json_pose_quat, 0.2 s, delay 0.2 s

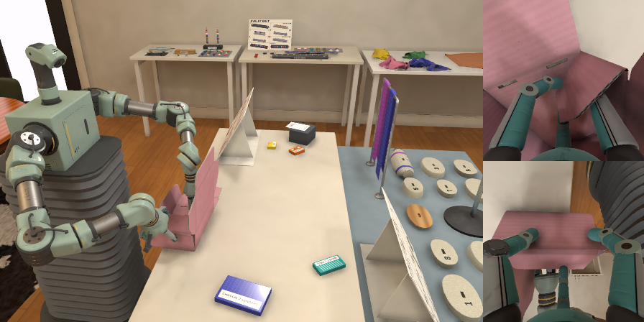R 457 -193 78, 1 57 -82, -86 42 29, 87, tips 0 -52 146, 44 26 146, -45 26 147. L 534 14 18, 11 -3 -99, 99 9 10, 0, tips 0 5 146, 11 -3 146, -6 -4 146. Base. Camera 896 -1203 942, -13 86 -48, 99 14 -2
{"right": {"position": [0.457, -0.193, 0.078], "rotation": [0.151, -0.471, 0.829, 0.261], "gripper": 0.087, "thumb": [0.000, -0.052, 0.146], "index": [0.044, 0.026, 0.146], "middle": [-0.045, 0.026, 0.147]}, "left": {"position": [0.534, 0.014, 0.018], "rotation": [0.050, 0.674, 0.737, 0.025], "gripper": 0.000, "thumb": [0.000, 0.005, 0.146], "index": [0.011, -0.003, 0.146], "middle": [-0.006, -0.004, 0.146]}, "base": [0.000, 0.000, 0.000]}

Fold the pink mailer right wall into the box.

{"right": {"position": [0.455, -0.192, 0.079], "rotation": [0.151, -0.471, 0.829, 0.260], "gripper": 0.088, "thumb": [0.000, -0.051, 0.147], "index": [0.045, 0.026, 0.146]}, "left": {"position": [0.533, 0.014, 0.010], "rotation": [0.049, 0.675, 0.736, 0.022], "thumb": [0.000, -0.006, 0.140], "index": [-0.003, 0.002, 0.139], "middle": [0.006, 0.003, 0.138]}}
